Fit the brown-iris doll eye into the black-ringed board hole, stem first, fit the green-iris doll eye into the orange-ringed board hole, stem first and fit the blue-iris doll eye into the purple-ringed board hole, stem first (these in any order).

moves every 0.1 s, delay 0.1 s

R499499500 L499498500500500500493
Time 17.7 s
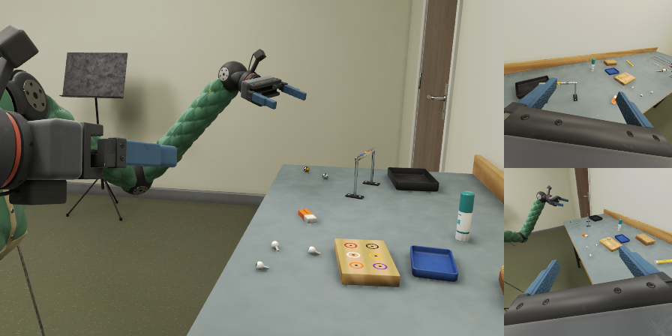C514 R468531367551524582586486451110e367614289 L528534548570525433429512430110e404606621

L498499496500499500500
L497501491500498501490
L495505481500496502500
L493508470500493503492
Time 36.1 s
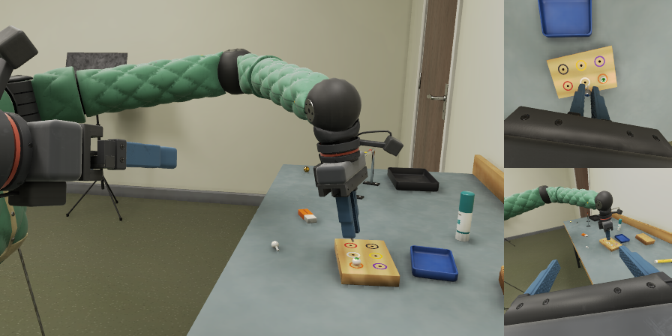C514 R468531367551524582586486451110e367614288 L545578428516599496448505415012e490514550

L514498487507505515500
L514497487507505515500
L514498488508505514500
L511500489508506514500
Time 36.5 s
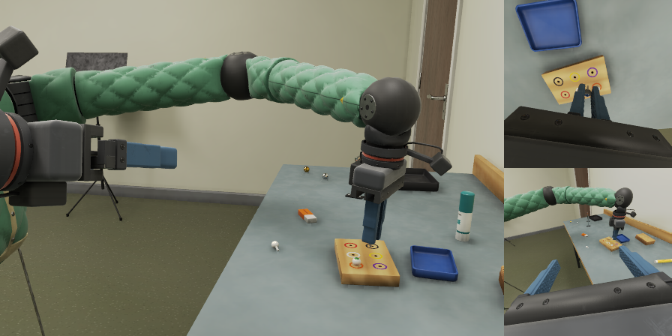C514 R468531367551524582586486451110e367614288 L552578422493599507441501419012e494516532

L508503491507505513500
L505506495506504511500
L502508498505504509500
L501506501504503506500
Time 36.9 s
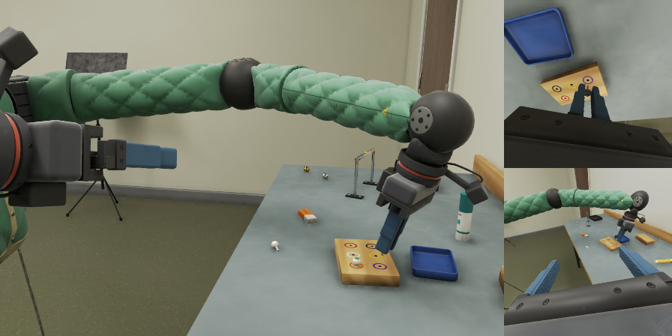C514 R468531367551524582586486451110e368613288 L555580418475595518435497424012e495519513

L500504501503501504500
L499501501501500502500
L498500501
hold
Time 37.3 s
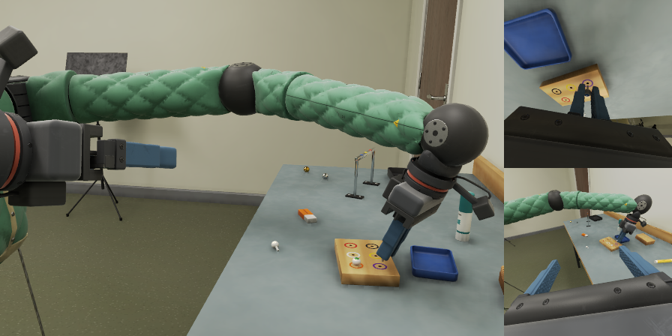C514 R468531367551524582586486451110e367613288 L555582418470593522434496425012e495522508

hold
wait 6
L499500501
L499503502
L498504502
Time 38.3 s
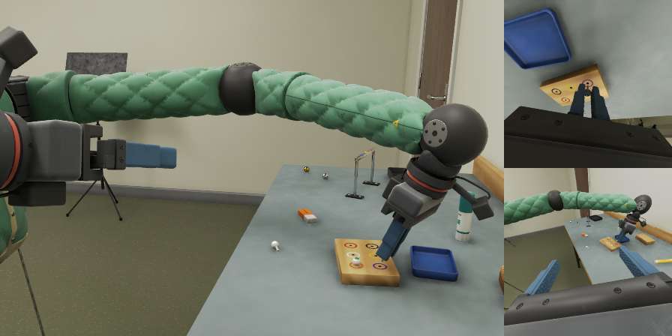C514 R468531367551524582586486451110e367613288 L555582418470593522434496425012e495522508

L498502502
L498500502
L498500502
L498500501
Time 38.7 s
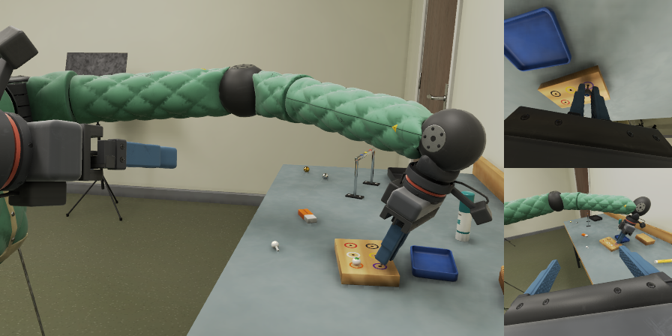C514 R468531367551524582586486451110e368613288 L555584418470593522434496425012e496523509

L498500501
L498501501
L498502502
L499503501
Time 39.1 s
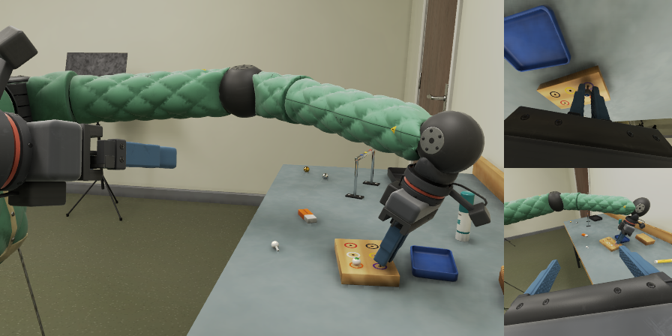C514 R468531367551524582586486451110e367613288 L555585418470593522434496425012e496523509

hold
hold
hold
L499498502500500500511
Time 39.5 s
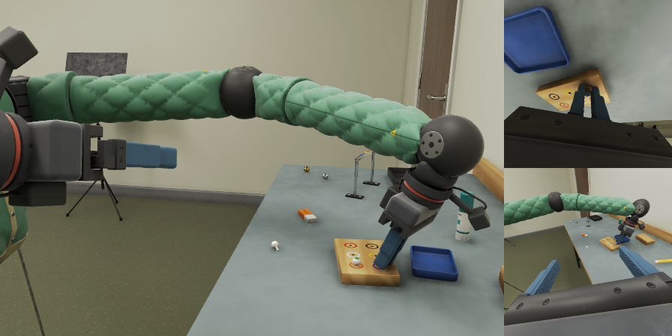C514 R468531367551524582586486451110e367613288 L555586418470593522434496425012e496524509

hold
L499499501
hold
hold
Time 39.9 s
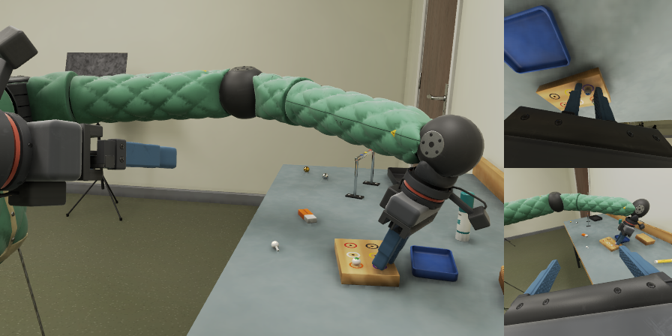C514 R468531367551524582586486451110e367613288 L555586418470593522434496425023e496524509

hold
L499494501499501499504
L499490502498501498505
L497484503495502497500
L495481504493503496500
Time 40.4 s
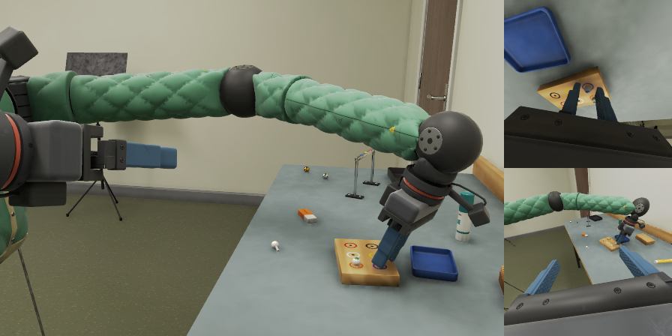C514 R468531367551524582586486451110e368613288 L555585418471594521433496426028e496523510

L492481507491504494500
L487485510489505492500
L482490515487505491503
L479495517486505491500
